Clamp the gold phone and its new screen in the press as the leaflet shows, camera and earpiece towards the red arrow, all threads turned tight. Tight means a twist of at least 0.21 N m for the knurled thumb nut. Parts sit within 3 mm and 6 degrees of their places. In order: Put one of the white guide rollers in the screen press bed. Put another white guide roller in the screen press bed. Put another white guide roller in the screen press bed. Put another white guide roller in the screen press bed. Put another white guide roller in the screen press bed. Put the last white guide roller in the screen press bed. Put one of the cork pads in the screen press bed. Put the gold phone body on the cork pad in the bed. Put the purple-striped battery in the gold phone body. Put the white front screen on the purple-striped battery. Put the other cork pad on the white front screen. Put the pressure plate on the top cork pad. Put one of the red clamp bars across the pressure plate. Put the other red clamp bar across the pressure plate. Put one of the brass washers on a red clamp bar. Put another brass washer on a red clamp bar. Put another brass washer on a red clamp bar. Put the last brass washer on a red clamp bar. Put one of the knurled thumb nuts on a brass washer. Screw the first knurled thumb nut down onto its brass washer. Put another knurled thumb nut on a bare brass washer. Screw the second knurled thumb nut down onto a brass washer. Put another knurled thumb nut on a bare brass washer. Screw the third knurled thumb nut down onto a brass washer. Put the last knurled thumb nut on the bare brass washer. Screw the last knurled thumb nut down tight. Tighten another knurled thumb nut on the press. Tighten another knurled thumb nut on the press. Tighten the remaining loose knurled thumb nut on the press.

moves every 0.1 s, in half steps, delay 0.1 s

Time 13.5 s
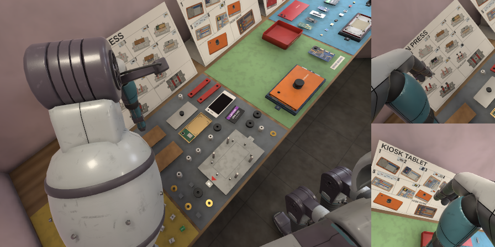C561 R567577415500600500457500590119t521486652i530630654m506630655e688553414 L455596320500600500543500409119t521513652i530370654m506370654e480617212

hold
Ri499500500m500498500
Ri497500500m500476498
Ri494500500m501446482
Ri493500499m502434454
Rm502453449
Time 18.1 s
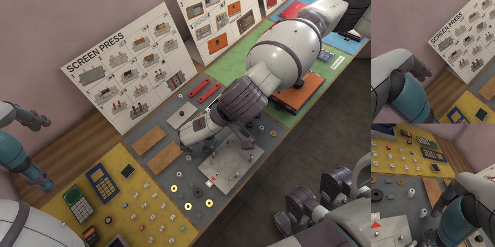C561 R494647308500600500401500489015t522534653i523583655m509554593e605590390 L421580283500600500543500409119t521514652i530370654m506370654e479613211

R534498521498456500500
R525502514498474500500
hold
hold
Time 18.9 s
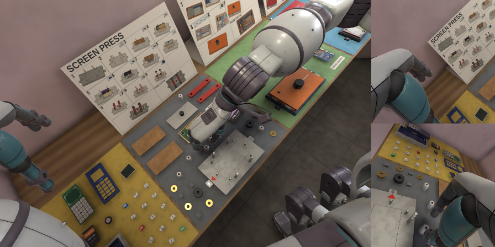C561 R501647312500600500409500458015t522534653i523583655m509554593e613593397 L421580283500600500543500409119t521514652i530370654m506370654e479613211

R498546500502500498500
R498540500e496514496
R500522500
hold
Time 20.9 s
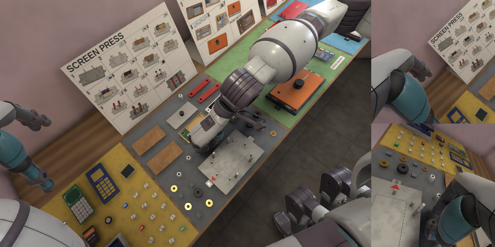C561 R501656312501600501409502458003t522541653i524574655m509555585e612597396 L421580283500600500543500409119t521514652i530370654m506370654e479613211

R500460498
R501434492m500500496
R505416484e494448494
R509410467e489438489
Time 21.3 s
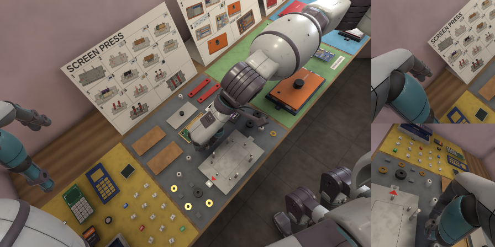C561 R501646311501600501409501458003t522541653i524574655m509555580e612590396 L421580284500600500543500409119t521514652i530370654m506370654e479613211

R512418455e487430485
R514452451e485446483
R511492457e487476487
R508538469e487512491
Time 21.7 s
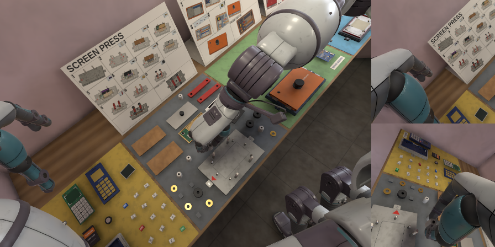C561 R504632303501600501409501458003t522541653i524574655m509555579e610580394 L421580283500600500542500409119t521514652i530370654m506370654e479614211

R505568484e492532497
R503572492e496538500
R502554496e496530498
R502530500e500518502
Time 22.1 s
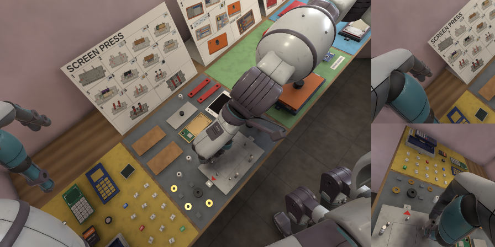C561 R505643299501600501409502458003t522541653i524574655m509555579e608584392 L421580283500600500543500409119t521514652i530370654m506370654e479613211

Re500506500
hold
hold
R500502500
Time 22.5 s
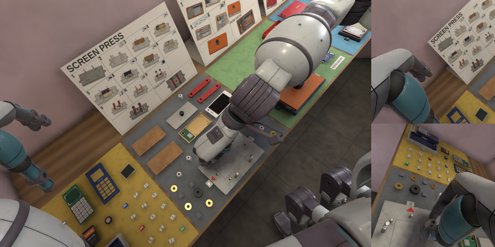C561 R505647299501600501409502458003t522541653i524574655m509555579e608586392 L421580283500600500543500409119t521514652i530370654m506370654e479613211

R498504500498500504500
R500506498498500506500
R500510500
R500512500500500502500
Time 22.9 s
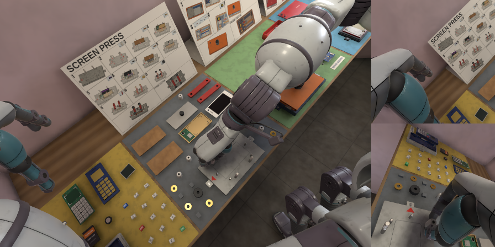C561 R505648298499600500409499458003t522541653i524574655m509555579e608588393 L421580283500600500543500409119t521514652i530370654m506370654e479613211

R500512500
R500512500
R500512500e502518504
R500512500e502524504
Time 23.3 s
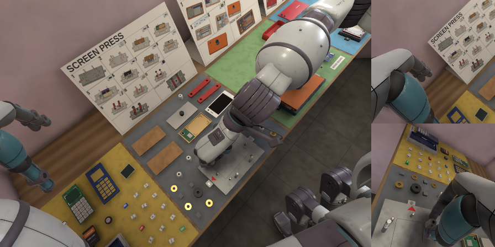C561 R505650298498600501409499458003t522541653i524574655m509555579e608589393 L421580283500600500543500409119t521514652i530370654m506370654e479613211

R500510500e502522502
hold
R500502500
hold
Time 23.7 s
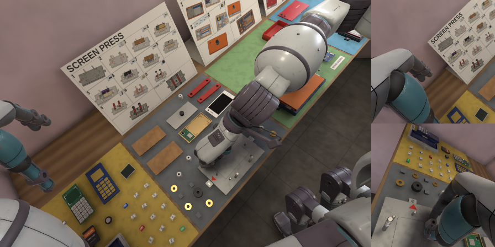C561 R505652299498600500409498458003t522541653i524574655m509555579e608593393 L421580283500600500543500409119t521514652i530370654m506370654e479613211

hold
Rt501506498i501494498m500501500
Rt500501500i500499500m500501500
Rt500499500i500501500m500499500
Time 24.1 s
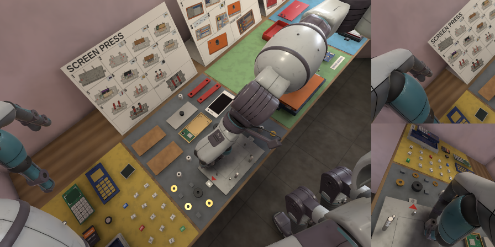C561 R505652299498600500409499458004t522541653i524575655m509555579e608593393 L421580283500600500543500409119t521514652i530370654m506370654e479613211

Rm500499500
Rt500499500i500501500
Rt500499500
Rt500496500i500504500
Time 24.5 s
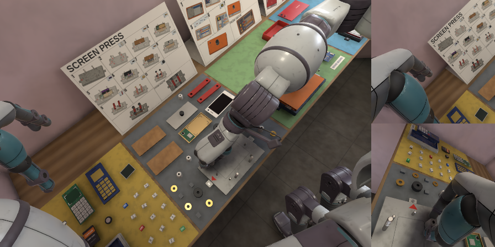C561 R505652299498600500409499458006t522540653i524576655m509555579e608593393 L421580283500600500543500409119t521514652i530370654m506370654e479613211

Rt500495500
Rt500497500m500500501
Rt500500499i499501500m500499506
R500494500t500499500i499501500m500500507
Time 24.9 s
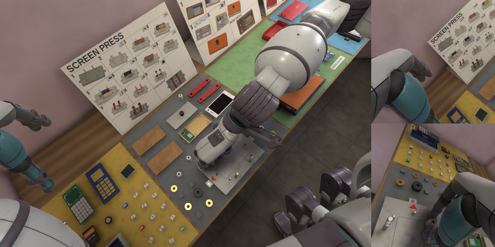C561 R505652299498600500409499458012t522535653i524580655m509555579e608593393 L421580283500600500543500409119t521514652i530370654m506370654e479613211

R500476500t500498500i499502499m500500508
R498454500m500500503
R494432498500502500500m500500503
R486424495500504500500m500500503e489454489
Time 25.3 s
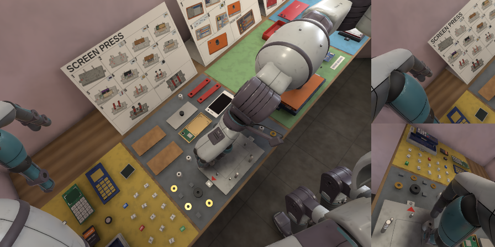C561 R505648299498600500409498458013t522534653i523581655m509554588e608591393 L421580283500600500543500409119t521514652i530370654m506370654e479613211

R467434489500506498500e476458478
R448464482500508498500m500500503e461474463
R430508475500506498500m500501503e448504452
R420540472500506500500e443518444
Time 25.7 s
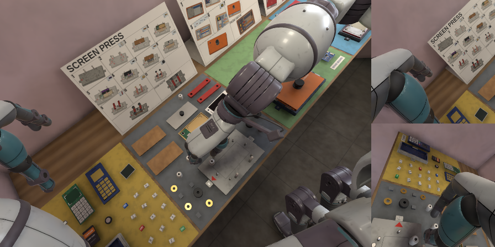C561 R499635296499600500408499462014t522534653i523582655m509554591e604584389 L421580283500600500543500409119t521514652i530370654m506370654e479613211

R420558472500506500500e445532444
R428556476500506500500e452530446
R446548482e465528459
R465528489e478516474
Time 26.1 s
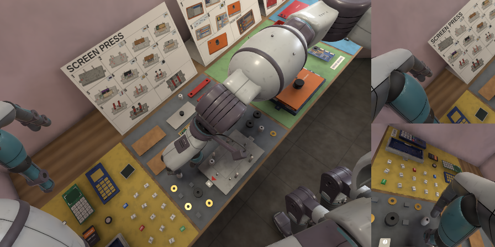C561 R482645291501600500406501466014t522534653i523582655m509555593e592589377 L421580283500600500543500409119t521514652i530370654m506370654e479613211

R484514495
hold
R500500500
hold
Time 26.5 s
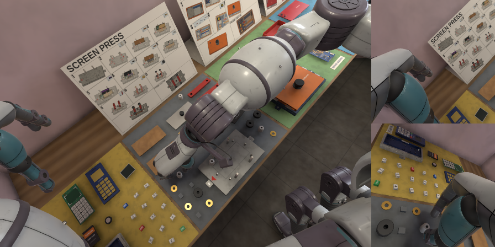C561 R477648290500600500406500466014t522534653i523582655m509555593e589591373 L421580283500600500542500409119t521514652i530370654m506370654e479613211

R500508500
R500522500
R500532498502502502500
R500536498e500542498
